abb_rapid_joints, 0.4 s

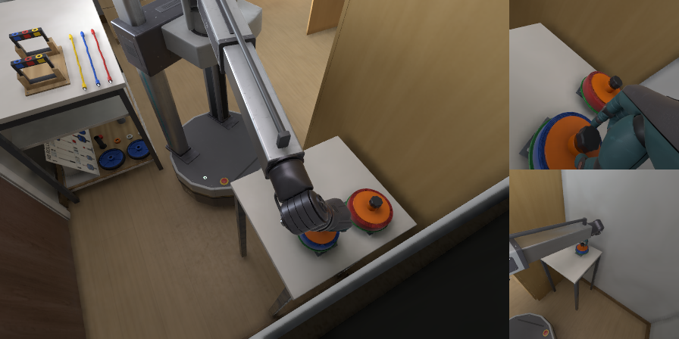R joints 32 86 323 36 -91 -99, 758 -322 873, 0 -1 -100, 41 91 0, 21, tips 15 20 122, 15 75 123, 6 36 87, -8 31 78, -18 32 70. Torso joints 635. Base. Camera 775 -644 1528, -33 43 -84, 77 64 2
MoveAbsJ [32.3,85.6,322.8,36.3,-91.2,-99.5], vmax, fine, tool0;
g_MoveTo 21.1;
Set_thumb [15.1,19.6,122.1];
Set_index [15.5,75.2,123.2];
Set_middle [6.1,36.2,87.0];
Set_ring [-8.5,31.2,78.1];
Set_little [-18.2,31.9,70.4];
Set_torso [635.5];
Set_base [0.0,0.0,0.0];

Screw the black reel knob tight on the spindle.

MoveAbsJ [32.4,85.6,322.6,36.5,-91.0,-99.1], vmax, fine, tool0;
g_MoveTo 9.4;
Set_thumb [15.1,27.9,122.1];
Set_index [15.5,65.0,122.3];
Set_middle [6.1,36.3,87.1];
Set_ring [-8.4,30.8,77.4];
Set_little [-17.9,32.1,71.0];
